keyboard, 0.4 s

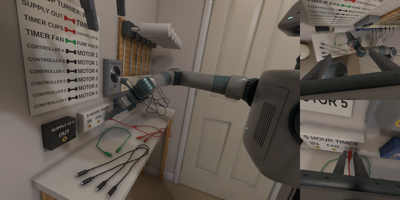R -180 281 658, -66 71 24, 34 0 94, 24. L -124 -111 413, 0 85 52, 29 -50 81, 128. Base. Camera 403, 3 25 97, 99 -10 0

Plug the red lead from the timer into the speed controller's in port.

R> d13 r11 s4 q1 x1
